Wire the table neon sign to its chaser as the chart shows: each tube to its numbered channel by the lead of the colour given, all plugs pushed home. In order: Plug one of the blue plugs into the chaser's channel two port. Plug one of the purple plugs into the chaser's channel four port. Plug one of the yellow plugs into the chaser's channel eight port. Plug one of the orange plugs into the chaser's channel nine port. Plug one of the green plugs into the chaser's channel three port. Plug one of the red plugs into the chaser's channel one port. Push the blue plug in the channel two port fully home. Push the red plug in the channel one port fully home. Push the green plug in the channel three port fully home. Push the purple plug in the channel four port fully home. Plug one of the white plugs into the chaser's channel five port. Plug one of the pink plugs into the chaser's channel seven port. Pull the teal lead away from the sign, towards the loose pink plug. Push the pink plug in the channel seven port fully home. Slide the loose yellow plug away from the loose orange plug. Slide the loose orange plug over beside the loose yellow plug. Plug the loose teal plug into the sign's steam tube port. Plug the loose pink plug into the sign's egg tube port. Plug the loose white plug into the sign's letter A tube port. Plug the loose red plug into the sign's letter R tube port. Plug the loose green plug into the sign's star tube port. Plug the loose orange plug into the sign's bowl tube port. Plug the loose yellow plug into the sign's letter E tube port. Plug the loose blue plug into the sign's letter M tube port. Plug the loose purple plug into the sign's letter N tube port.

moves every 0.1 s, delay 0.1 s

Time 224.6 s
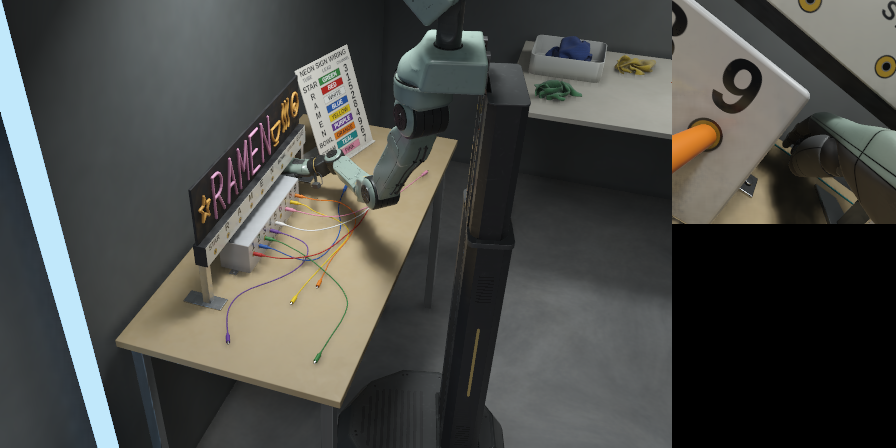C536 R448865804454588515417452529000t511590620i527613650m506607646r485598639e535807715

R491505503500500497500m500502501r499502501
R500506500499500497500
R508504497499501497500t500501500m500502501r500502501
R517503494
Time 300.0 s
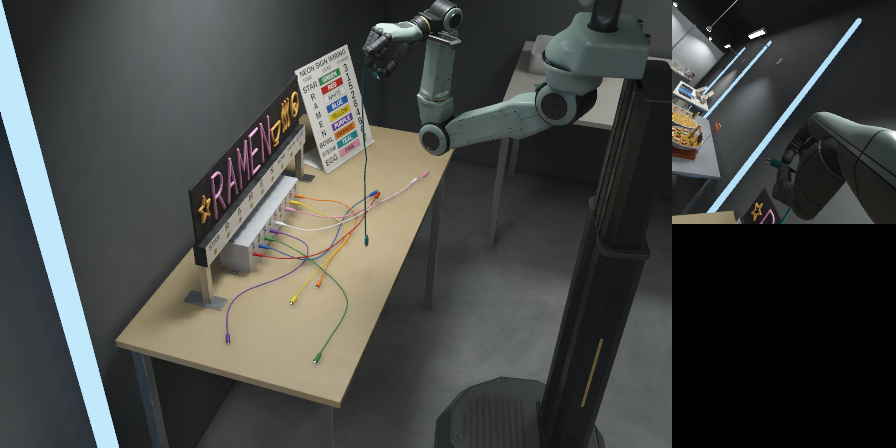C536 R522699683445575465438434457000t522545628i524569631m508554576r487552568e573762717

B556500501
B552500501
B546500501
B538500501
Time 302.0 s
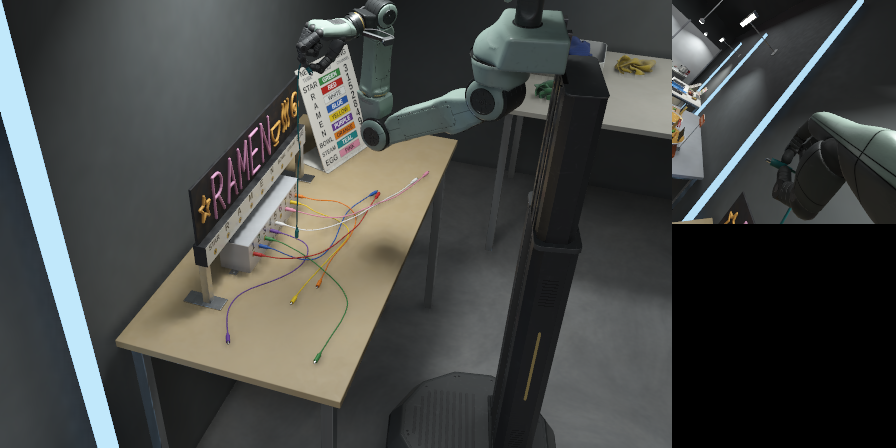C536 R483699688445575465438434457000t523545628i525569631m508554576r487552568e535762722

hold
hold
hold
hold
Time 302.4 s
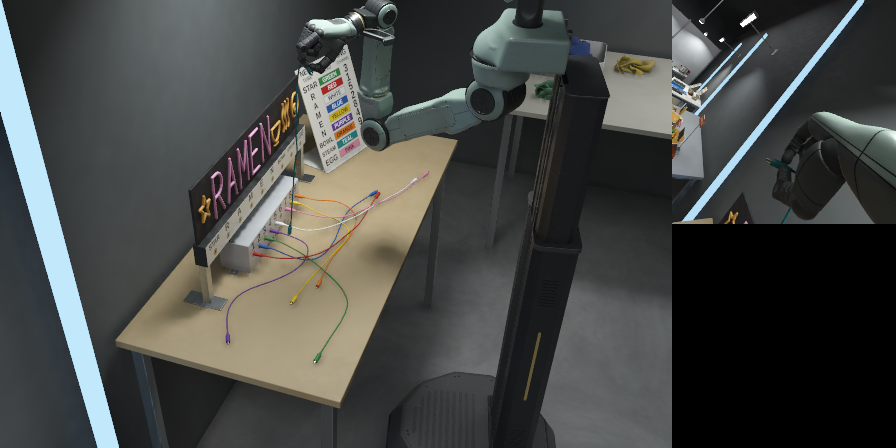C536 R483699688445575464438434457000t523545628i525569631m508554576r487552568e535762722

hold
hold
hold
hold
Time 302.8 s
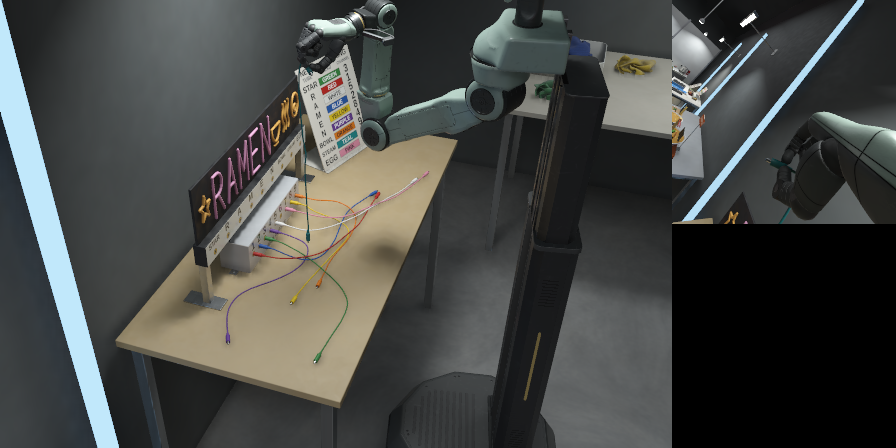C536 R483699688445575464438434457000t523545628i525569631m508554576r487552568e535762722

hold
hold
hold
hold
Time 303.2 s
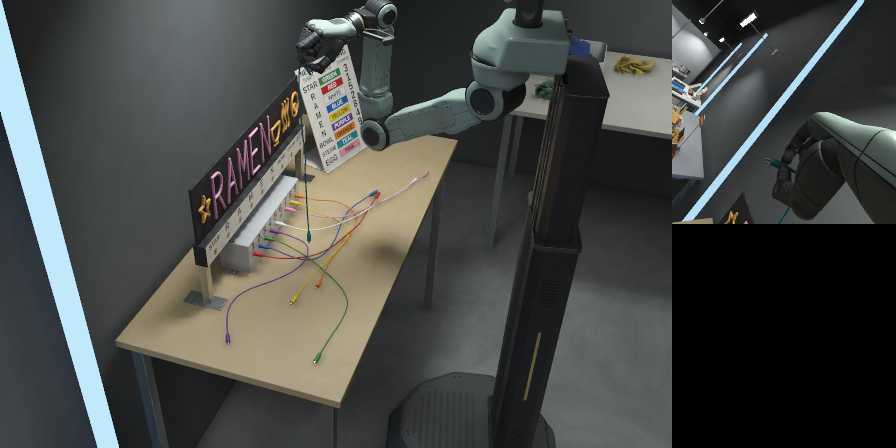C536 R483699688445575464438434457000t523545628i525569631m508554576r487552568e535762722

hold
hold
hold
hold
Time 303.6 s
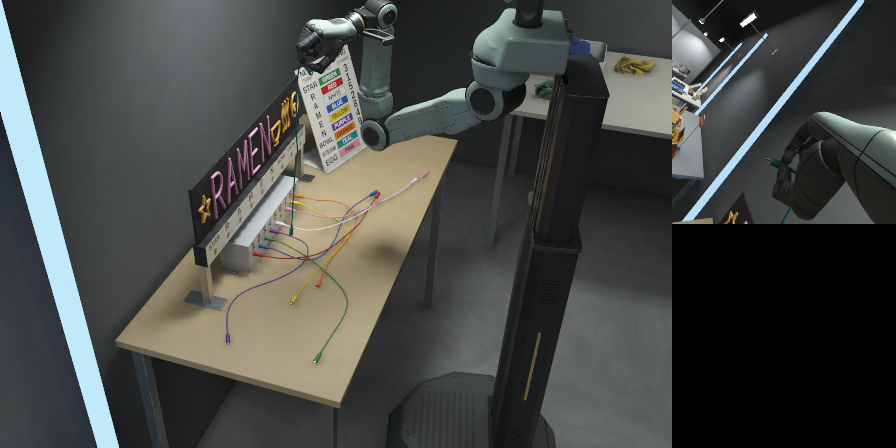C536 R483699688445575464438434457000t523545628i525569631m508554576r487552568e535762722

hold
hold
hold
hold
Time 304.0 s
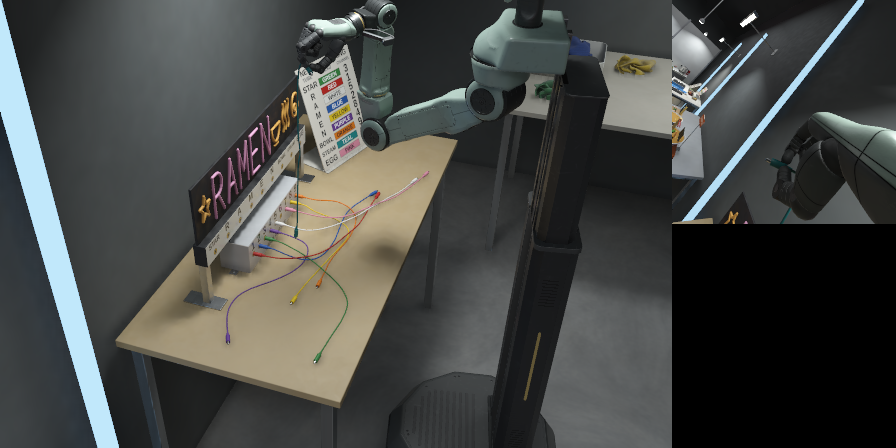C536 R483699688445575464438434457000t523545628i525569631m508554576r487552568e535762722

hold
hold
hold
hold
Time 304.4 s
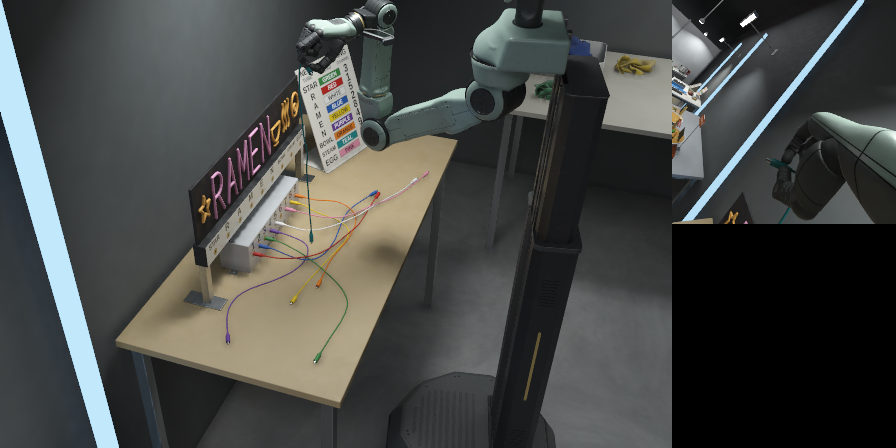C536 R483699688445575464438434457000t523545628i525569631m508554576r487552568e535762722

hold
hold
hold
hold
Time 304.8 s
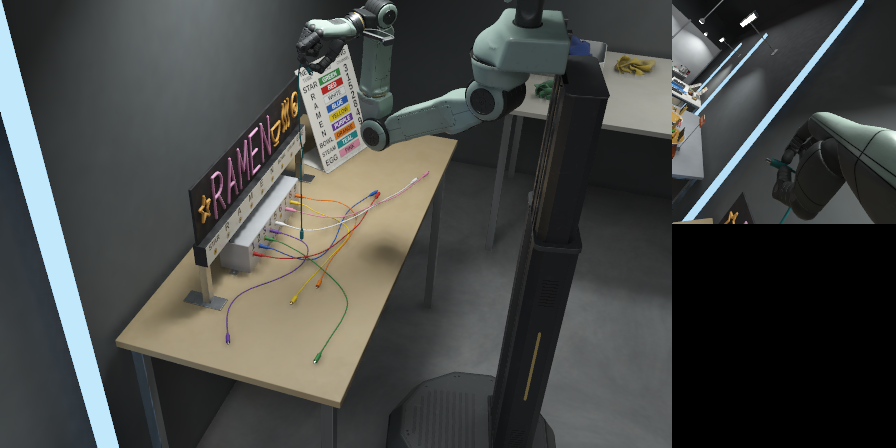C536 R483699688445575464438434457000t523545628i525569631m508554576r487552568e535762722

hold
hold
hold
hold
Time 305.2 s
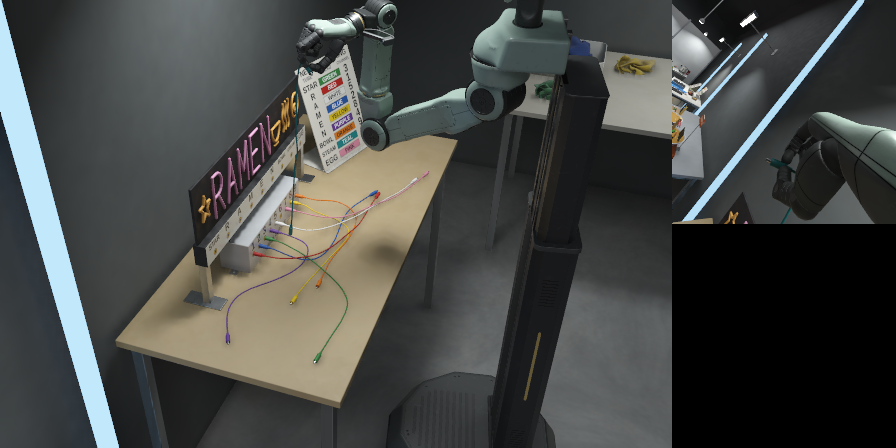C536 R483699688445575464438434457000t523545628i525569631m508554576r487552568e535762722

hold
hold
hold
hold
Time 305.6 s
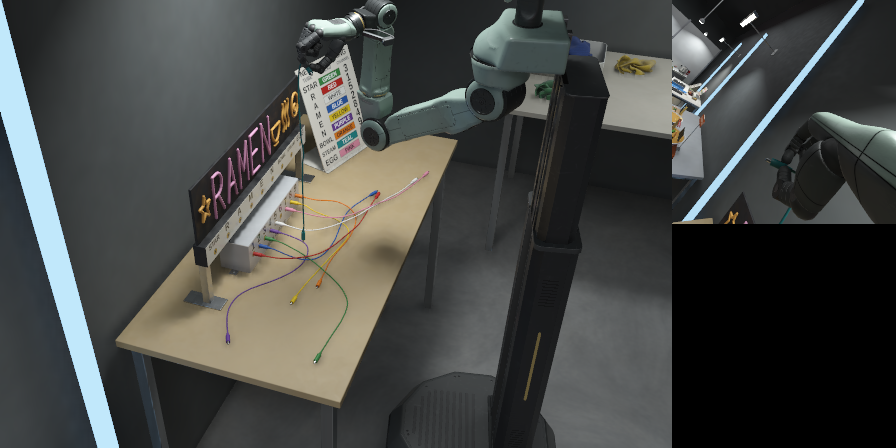C536 R483699688445575464438434457000t523545628i525569631m508554576r487552568e535762722

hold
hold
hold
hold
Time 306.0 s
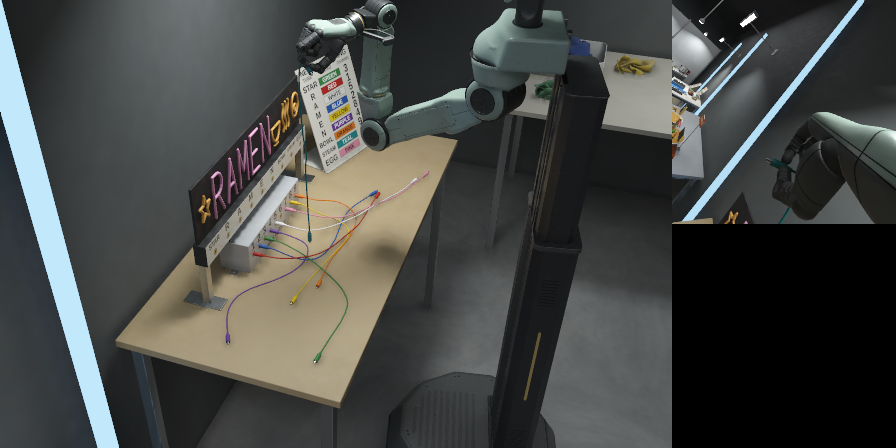C536 R483699688445575464438434457000t523545628i525569631m508554576r487552568e535762722

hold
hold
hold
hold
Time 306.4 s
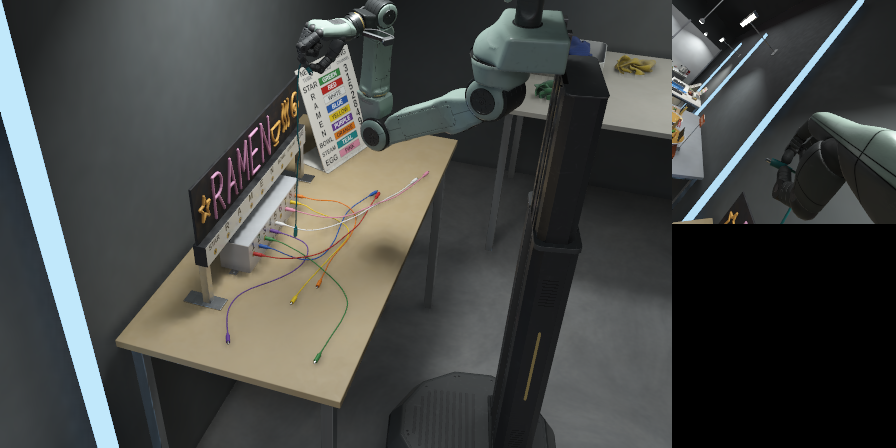C536 R483699688445575464438434457000t523545628i525569631m508554576r487552568e535762722

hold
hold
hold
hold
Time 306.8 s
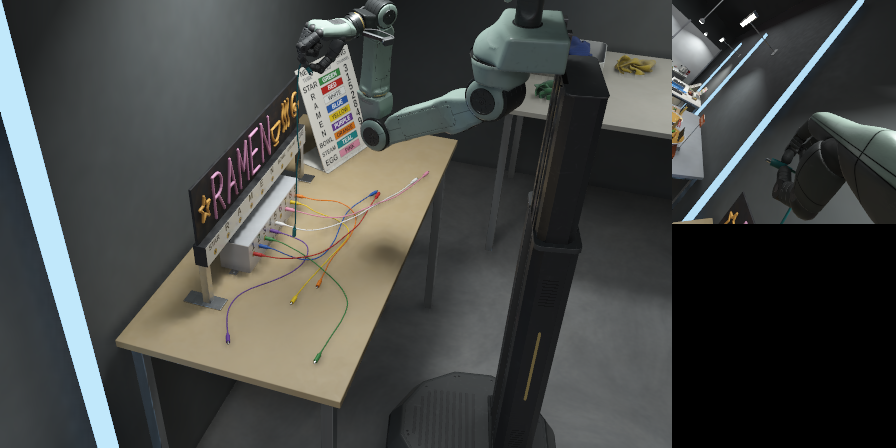C536 R483699688445575464438434457000t523545628i525569631m508554576r487552568e535762722

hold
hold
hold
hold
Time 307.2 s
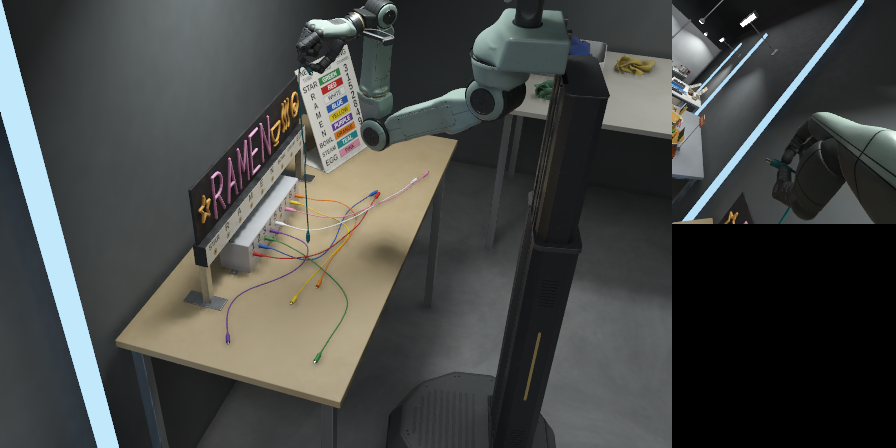C536 R483699688445575464438434457000t523545628i525569631m508554576r487552568e535762722

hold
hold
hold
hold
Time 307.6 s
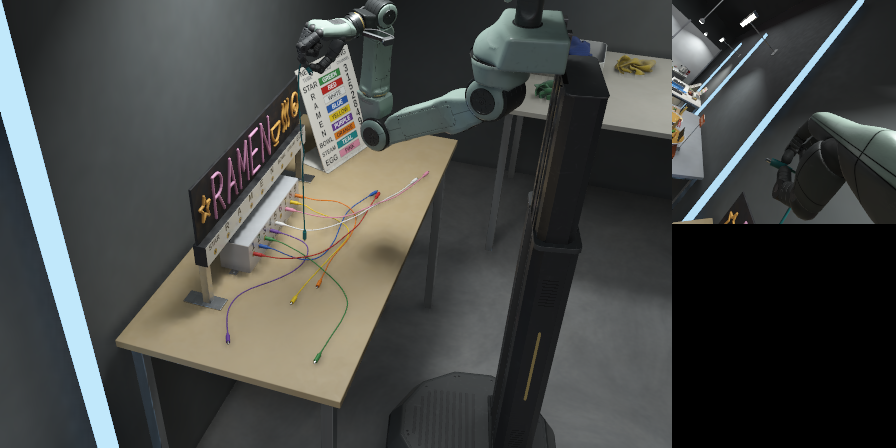C536 R483699688445575464438434457000t523545628i525569631m508554576r487552568e535762722

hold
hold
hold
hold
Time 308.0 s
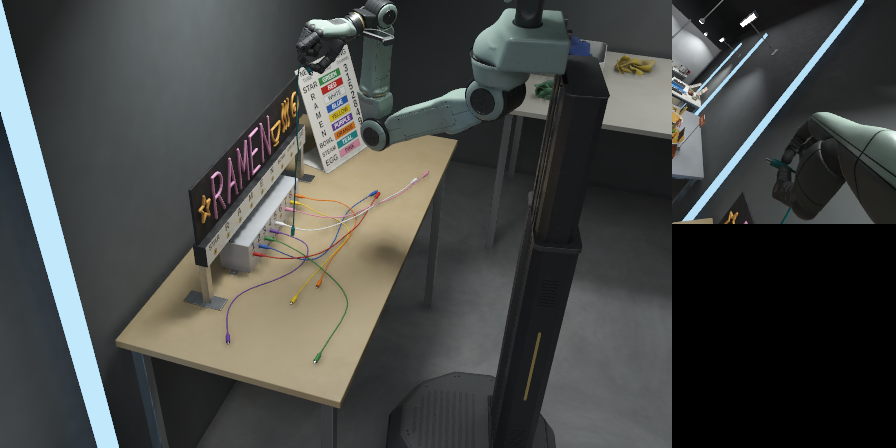C536 R483699688445575464438434457000t523545628i525569631m508554576r487552568e535762722

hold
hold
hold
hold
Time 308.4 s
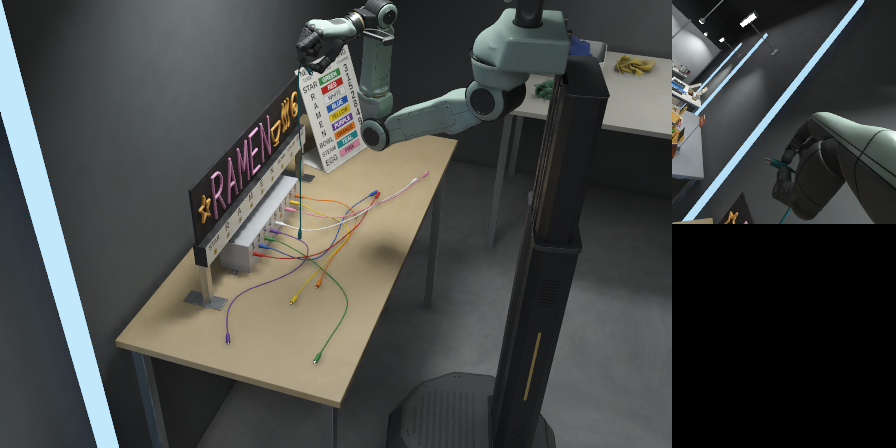C536 R483699688445575464438434457000t523545628i525569631m508554576r487552568e535762722

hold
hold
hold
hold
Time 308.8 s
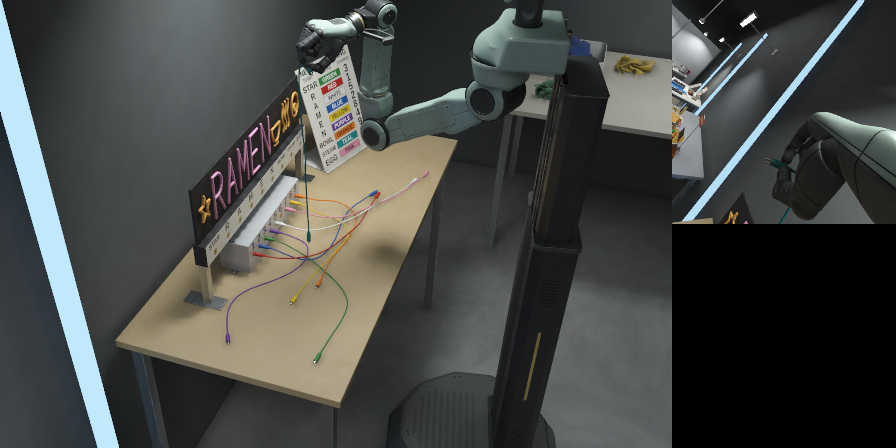C536 R483699688445575464438434457000t523545628i525569631m508554576r487552568e535762722

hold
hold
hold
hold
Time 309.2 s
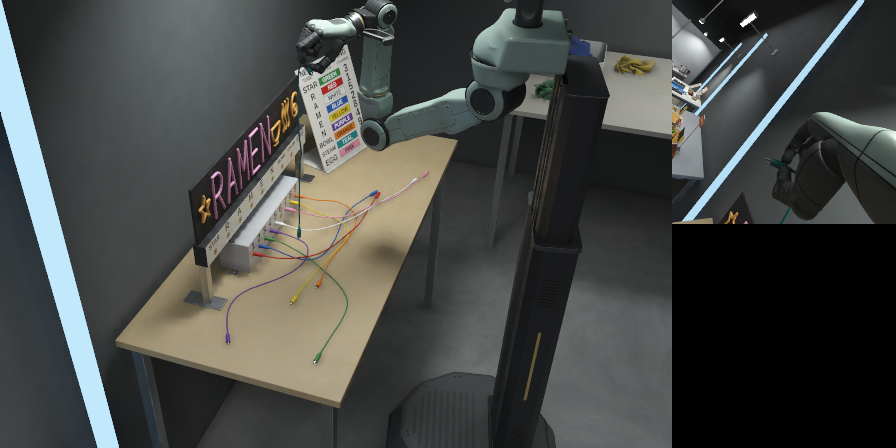C536 R483699688445575464438434457000t523545628i525569631m508554576r487552568e535762722

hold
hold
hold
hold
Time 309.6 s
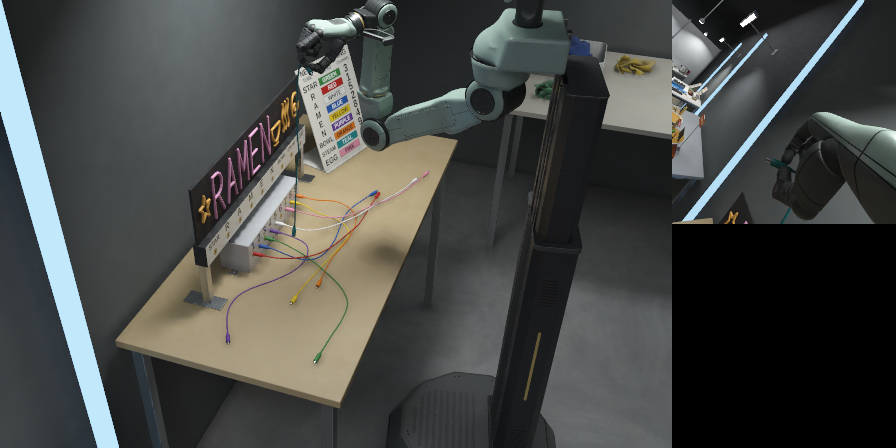C536 R483699688445575464438434457000t523545628i525569631m508554576r487552568e535762722

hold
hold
Rt500504498
hold
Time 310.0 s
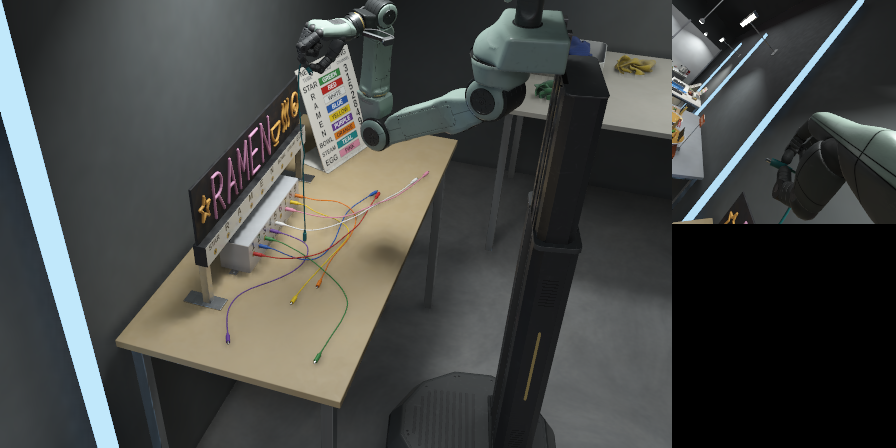C536 R483699688445575464438434457000t523545628i525569631m508554576r487552568e535762722

hold
hold
hold
hold
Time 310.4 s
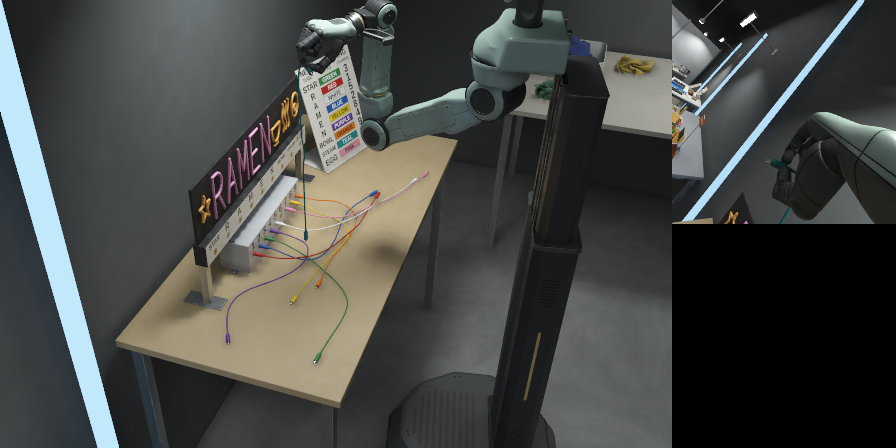C536 R483699688445575464438434457000t522545628i525569631m508554576r487552568e535762722

hold
hold
hold
hold
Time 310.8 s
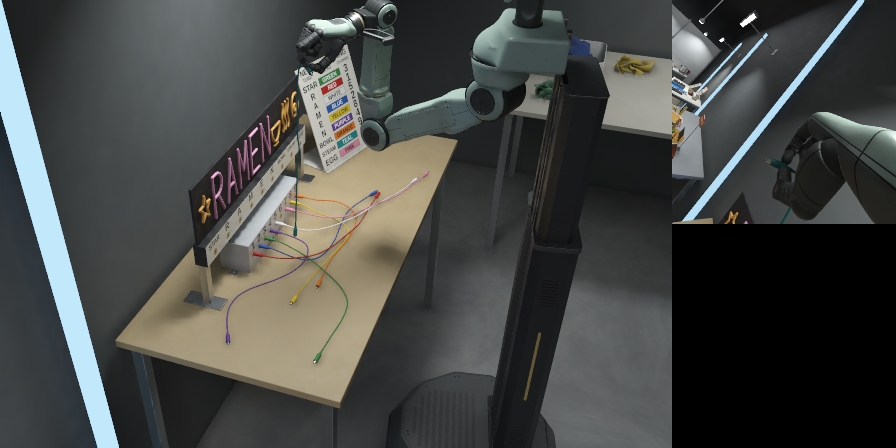C536 R483699688445575464438434457000t522545628i525569631m508554576r487552568e535762722

hold
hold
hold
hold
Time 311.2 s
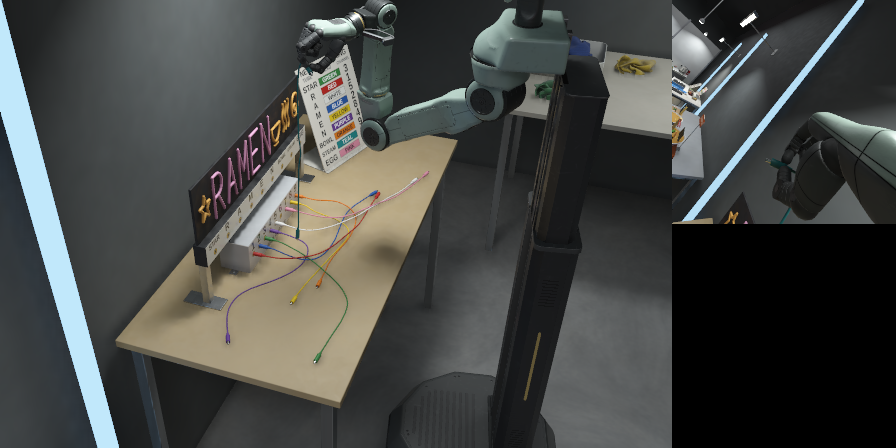C536 R483699688445575464438434457000t522545628i525569631m508554576r487552568e535762722

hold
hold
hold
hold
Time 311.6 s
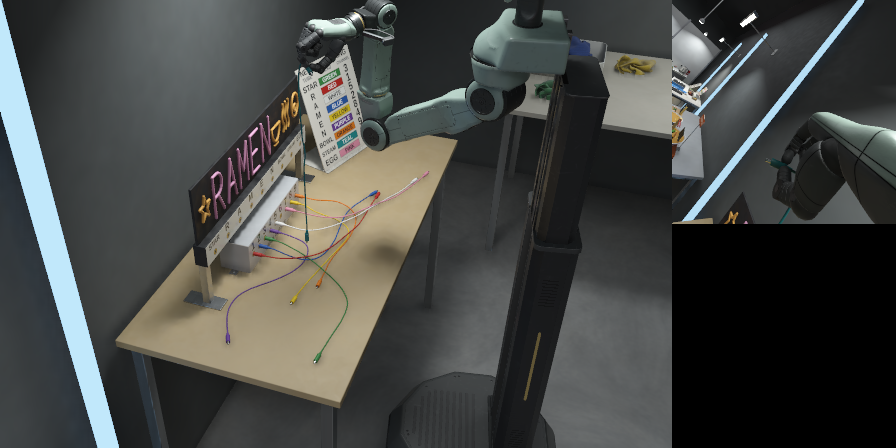C536 R483699688445575464438434457000t522545628i525569631m508554576r487552568e535762722

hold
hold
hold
R500500499
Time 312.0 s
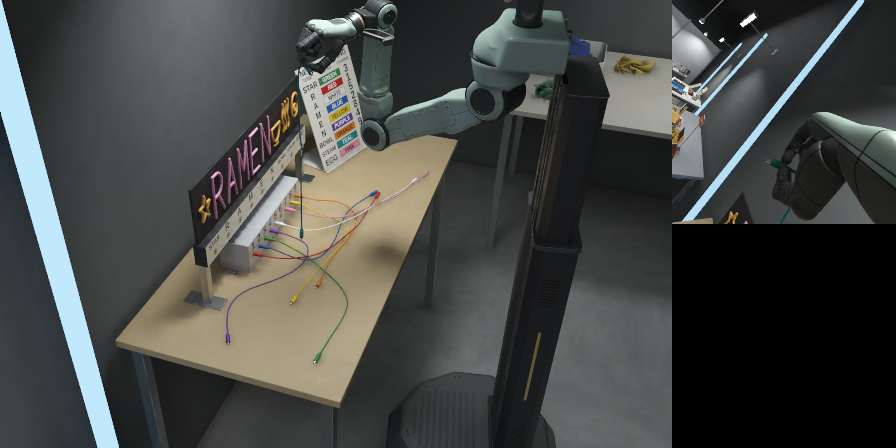C536 R483699688445575464438434457000t522545628i525569631m508554576r487552568e535762722

R499500494500499501500
R499500486r500499500
R497501474499498502500m500500501
R495502463499496504500r500499501
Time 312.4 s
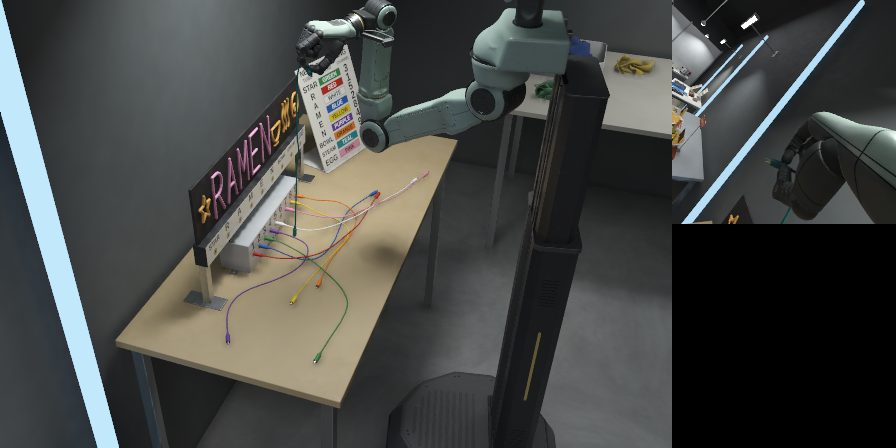C536 R483699685444575464439434456000t522545628i525569631m508554576r487552568e534762720

R494502454499495505500
R494501449498495505500m500500501
R494501448498494505500r500500501
R495502448498494505500
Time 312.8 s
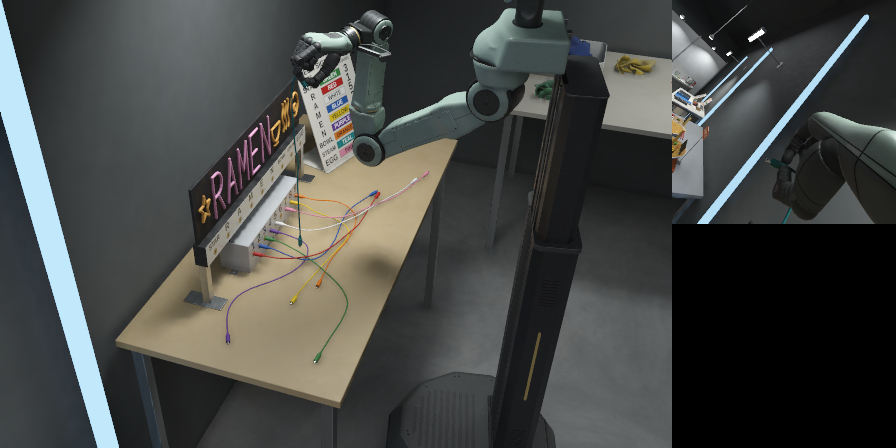C536 R480700666442570459446429454000t522545628i525569631m508554577r487551568e528767706

R494502449498494505500m500500501
R494502449498495505500
R494502449498495505500
R495503448498494506500m500500499r500500499
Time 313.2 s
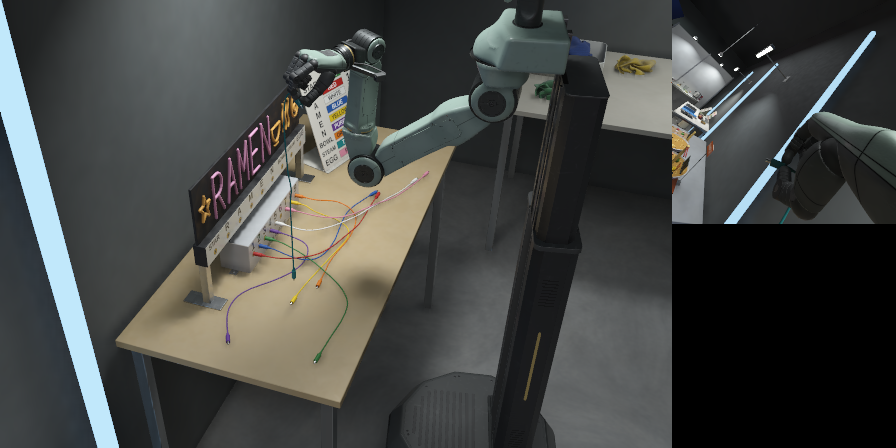C536 R478700642441565452456424452000t522545628i525569631m508554578r487551569e525772687

R496506450498495506500t500505497i501495497
R497509452498495505500t500506497i501494497m500500498
R498512454498495505500t500507497
R498514455498495505500t500507496i501493496r500501499
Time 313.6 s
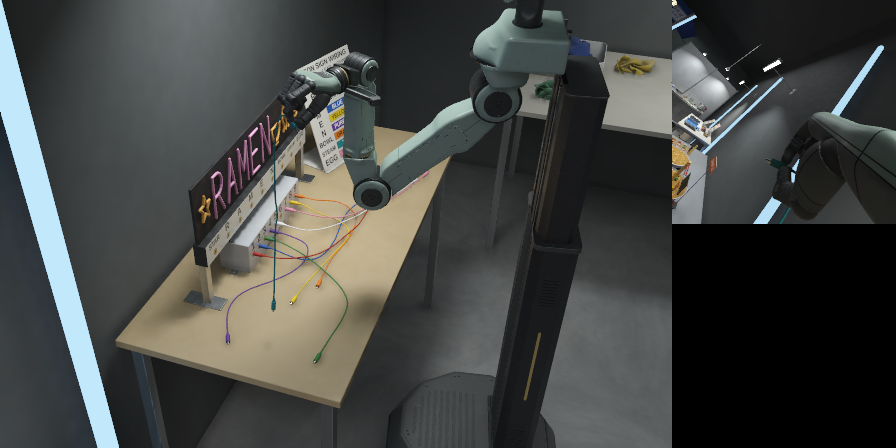C536 R476703619441559445466420450000t522545628i525569631m508554577r487551568e528778669

R499516456498495505500
R500517456498495505500
R499517457498496504500
R499516461498496504500
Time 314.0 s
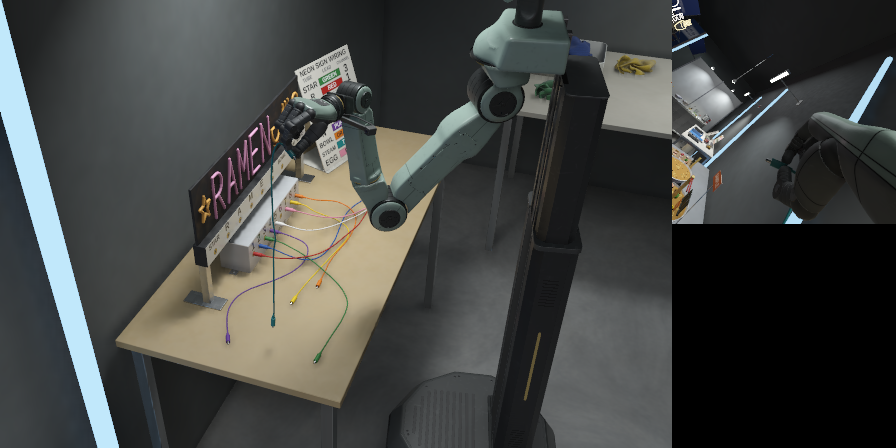C536 R475710599441554439475417450000t522545628i524569631m508554576r487552567e537785656

R498515475496498503500
R497514493494502501500
R496511516492506499500
R496509535490509498500t500505498i501495498
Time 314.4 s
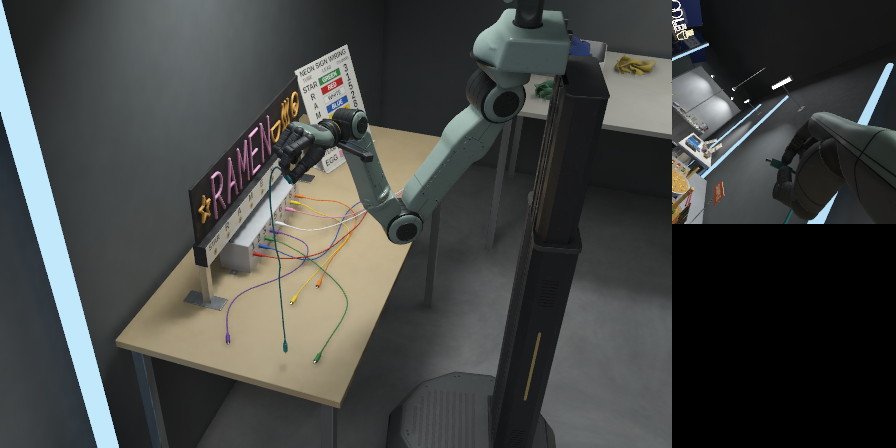C536 R474716587441548436479414454000t522545628i524569631m508554576r487552567e547791652

R495509546489510496500t500503499i501497499
R494509551488511495500t500504498i501496498m500500501r500499501
R493509552488512495500t500505498i501495498
R493509552488513495500t500506497i500494497m500501500
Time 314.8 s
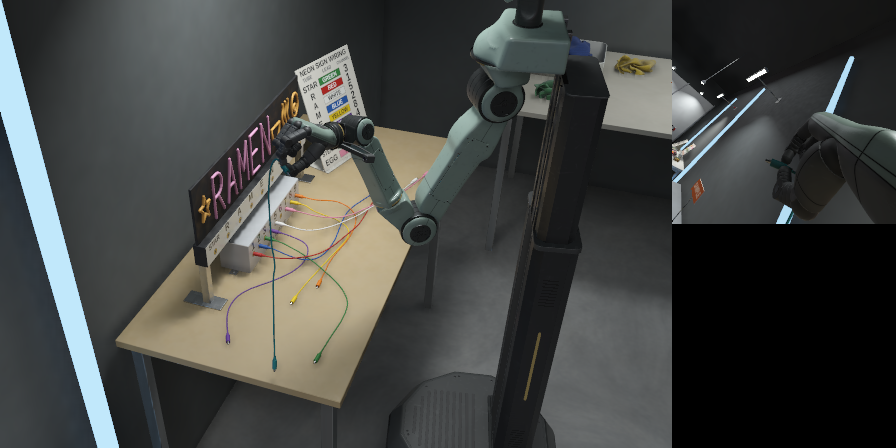C536 R471720606434541437469409473000t522545628i525569631m508554576r487552567e558798660

R493509552488513495500m500500499r500500499
R494509551489513495500t501507496i501493496
R494512550490513495500
R494516547490514494500
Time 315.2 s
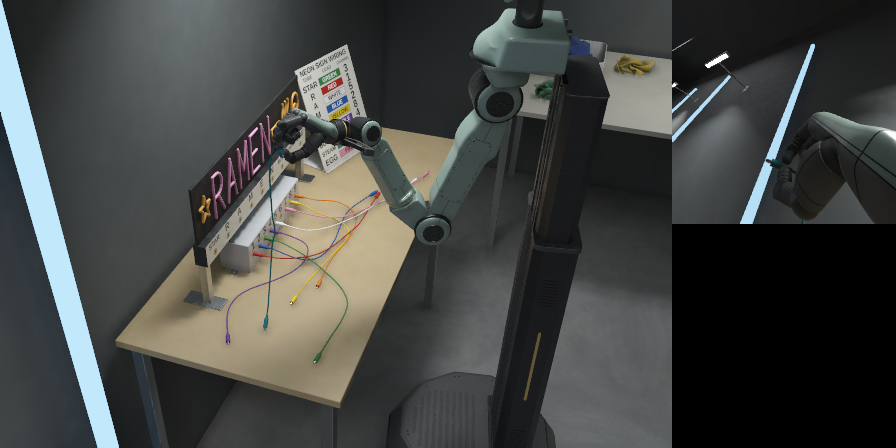C536 R468724629426536444459409496000t522545628i524569631m508554576r487551567e569803667

R495522543490515494500
R496527539491516494500
R498531536493516494500
R498534535493517494500
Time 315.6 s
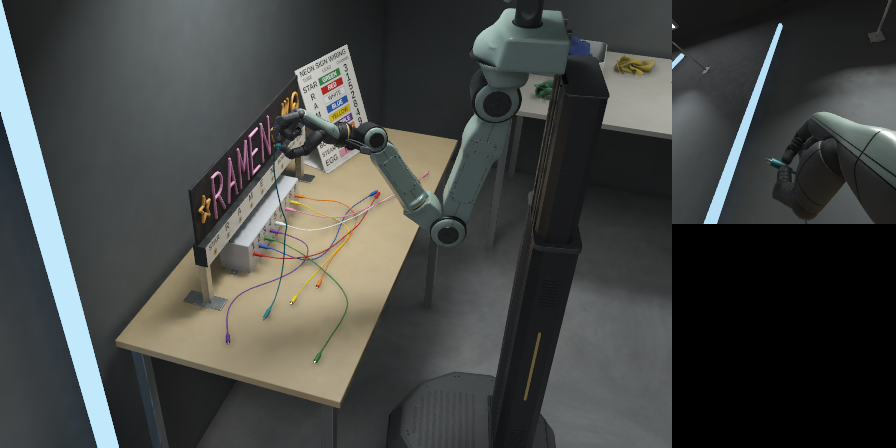C536 R466733649418535455452414519000t522545628i524569631m508554576r487551567e581806668

R497535536493517493500
R497534535493517493500
R497535535493517493500
R497535534493517493500
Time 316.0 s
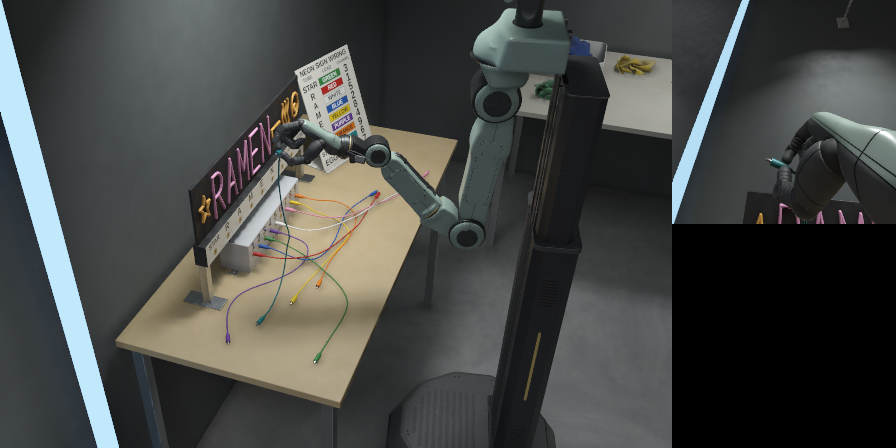C536 R464748665413540471452422540000t522545628i524569631m508554576r487551567e594807667

R497534535493517493500
R496534535493518493500
R496534536493518493500
R496534536493517493500
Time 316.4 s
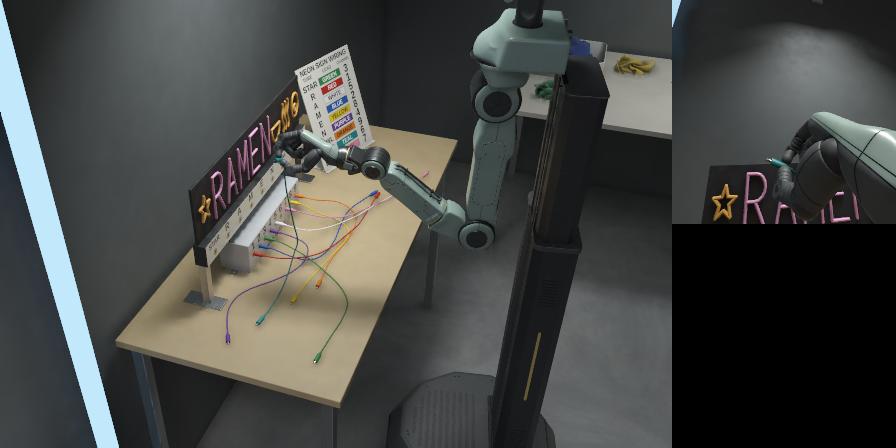C536 R463763681412546488457432559000t522545628i524569631m508554576r487551567e599807667

R496534536493517493500
R496534536493517493500
R496534535493518493500
R496534535493518492500
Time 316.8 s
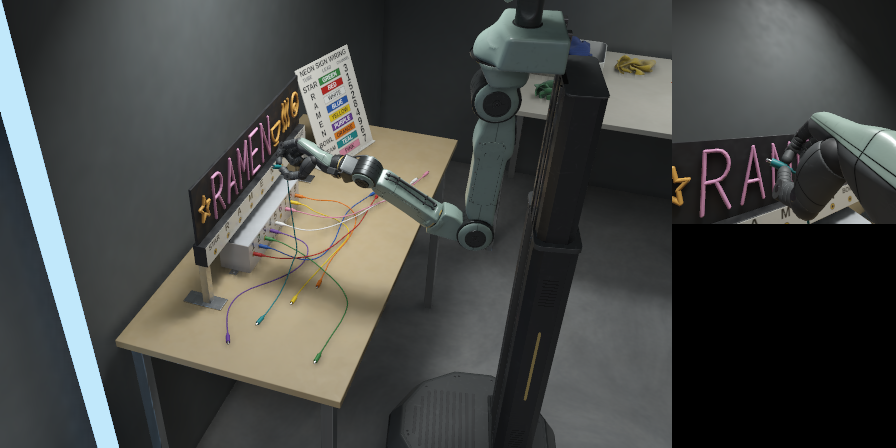C536 R462779697416554504467444576000t522545628i524569631m508554576r487551567e598807667

R498533534493517492500
R501532531492516493500
R507532527491516493500
R511531523490516494500
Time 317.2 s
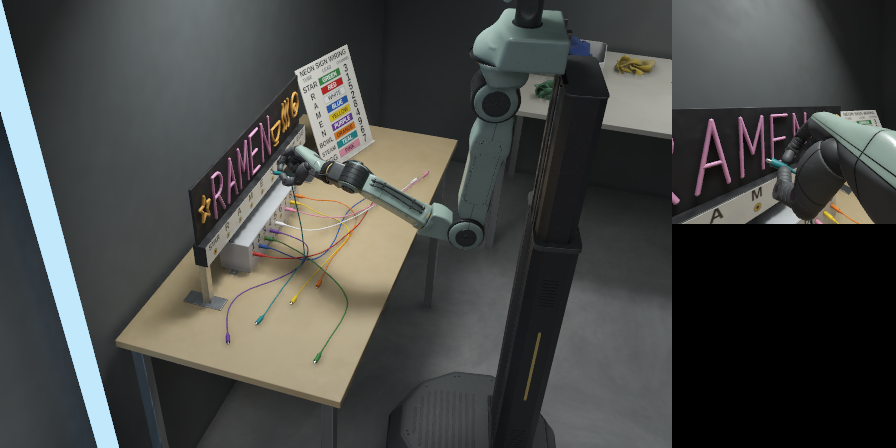C536 R461794712425564516482456588000t522545628i524569631m508554576r487551567e592807668

R515530518489515494500
R518530515489515493500
R519529515489515493500
R519529516489514494500
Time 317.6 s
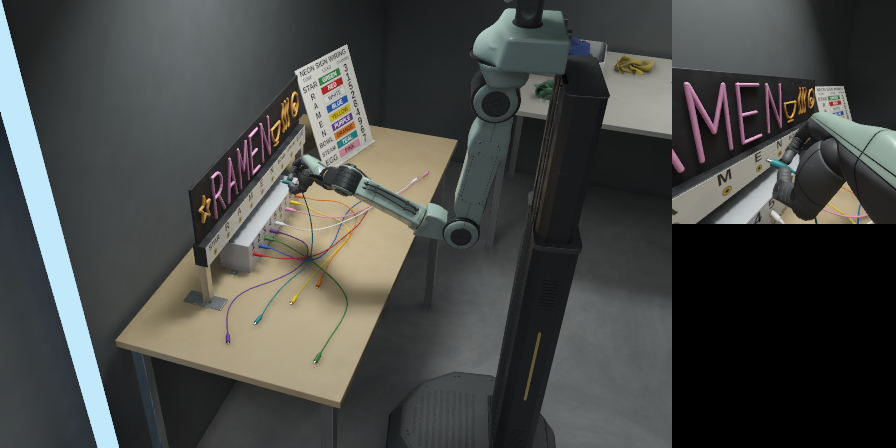C536 R468808721435573521500472596000t522545628i524569631m508554576r487551567e589807668

R518529516488514494500
R518529515488514494500
R517530515489513494500
R514531515490513494500
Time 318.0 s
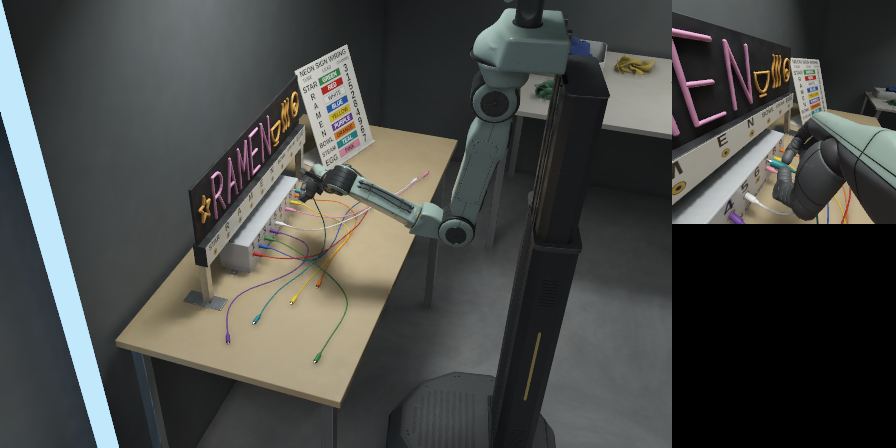C536 R477822728446582520519489598000t522545628i524569631m508554576r487551567e586806669

R506534514491511495500
R497537512493509496500
R488537511495506497500
R482535509497503498500
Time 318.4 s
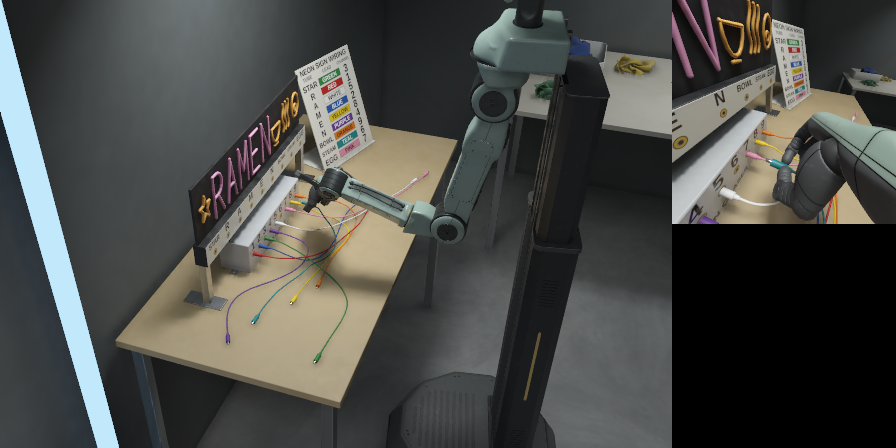C536 R480837734455588517535500594000t522545628i524569631m508554576r487551567e580805672

R481529508499502499500
R484522506
R489514504
R493507502
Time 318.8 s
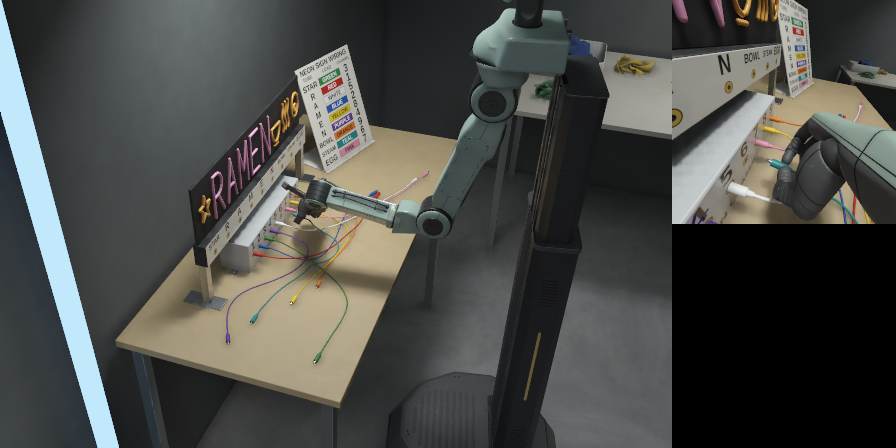C536 R473851738458589516538502592000t522545628i524569631m508554576r487551567e571803675

R496502501t500506497i501494497
Rt500504498i501496498
Rt500503498i501497498m500500501r500500501
Rm500500502r500500502
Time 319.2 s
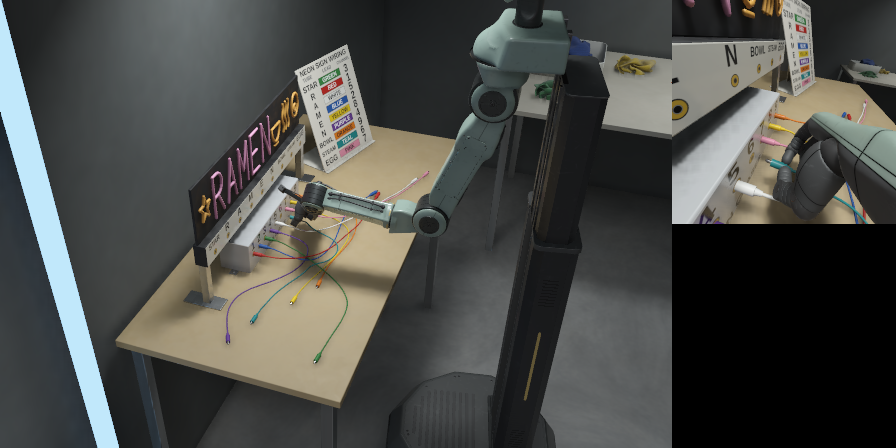C536 R471853739457589516538502593000t522545628i524569631m508554576r487551567e569802675

hold
Rm500500502
R497500501499499500500
R494500503498497500500
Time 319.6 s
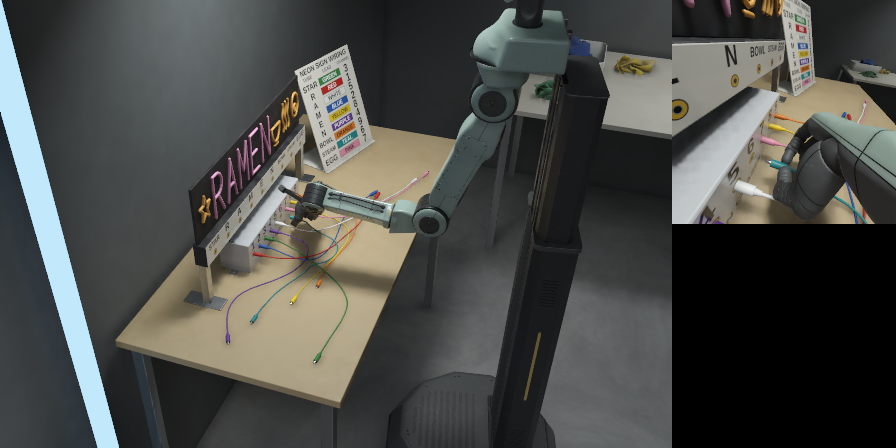C536 R471853739457589516538502593000t522544628i525569631m508554578r487551569e570802675

R491500504497496499500
R489500504496495499500
R490500504
R493500503499499500500
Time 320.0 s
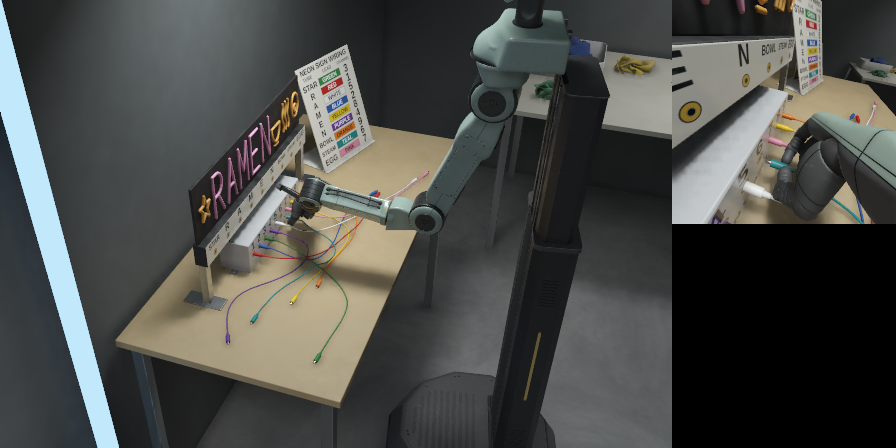C536 R467853740458590509532505594000t522544628i525569631m508554578r487551569e567801677

R496500502
R497500501
hold
hold
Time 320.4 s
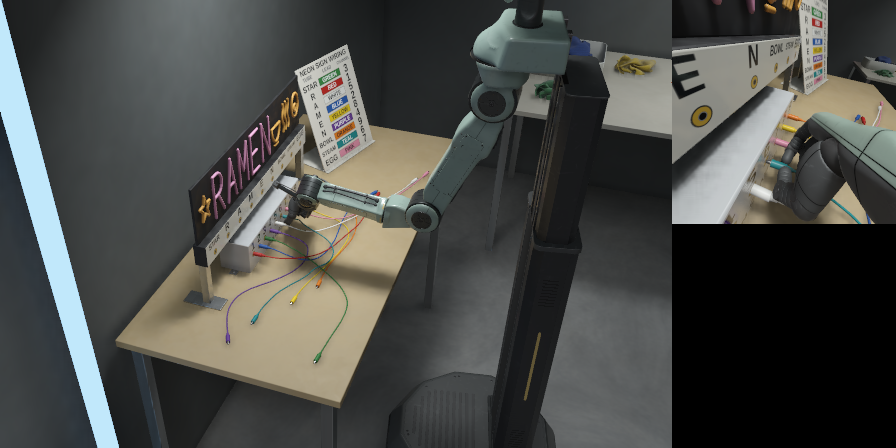C536 R465853740458590508532506595000t522544628i525569631m508554578r487551569e565800678

R499500500t501505498i500495497r500499501
R499499500t502509496i502491495
R498498499t502512495i502488494
R497498499t502510496i502490495m500500498r500501499
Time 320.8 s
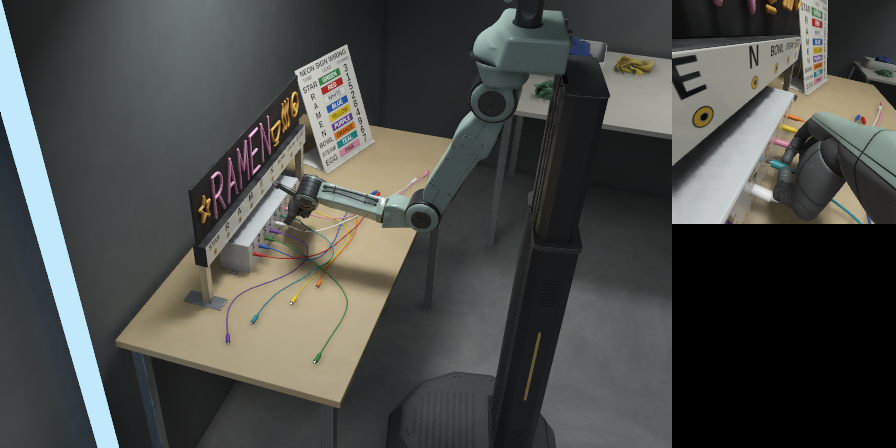C536 R465853740458590508532506595000t521544628i524569631m508554578r487551570e565800678

R496498499t502512495i502488494r500501498
R494499500t503513493i503486492
R493499501t503515492i503484491m500500499
R492499502t503517490i503482489
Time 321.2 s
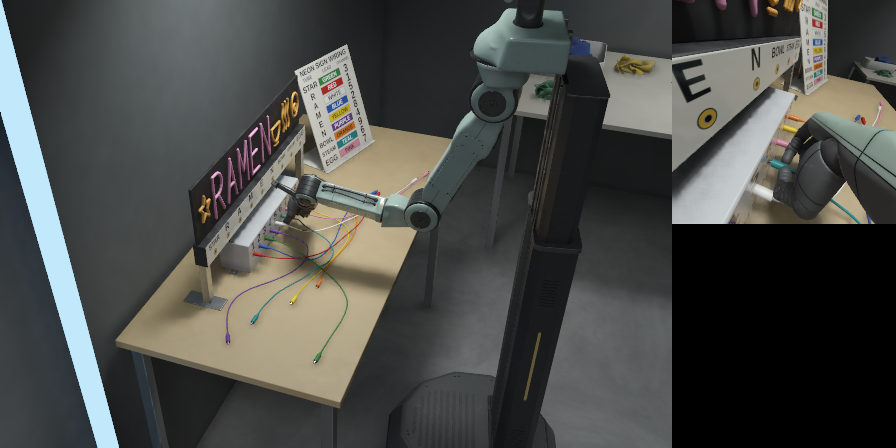C536 R464852740458590508532506595000t521545628i525569631m508554577r487551568e564800678

R491499502t504518489i503480487
R490500501
R491500500
Ri504481488
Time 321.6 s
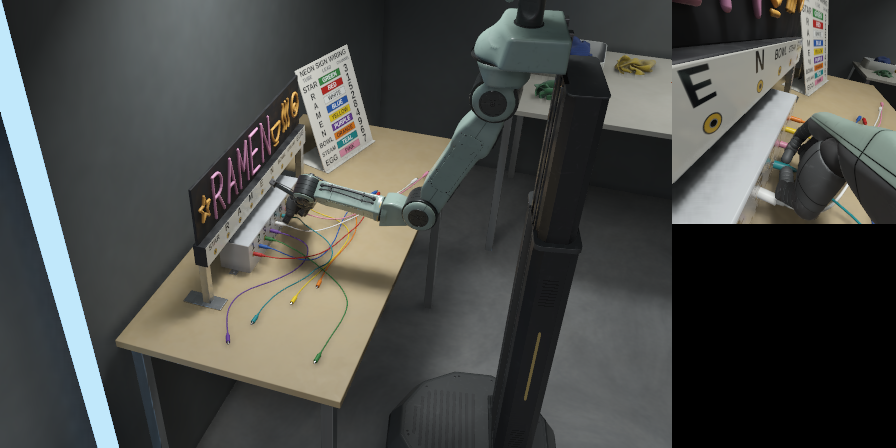C536 R463852741458590509532506594000t520546628i524570631m508554576r487551568e562799679

R495500500
R497500499
hold
R497500499
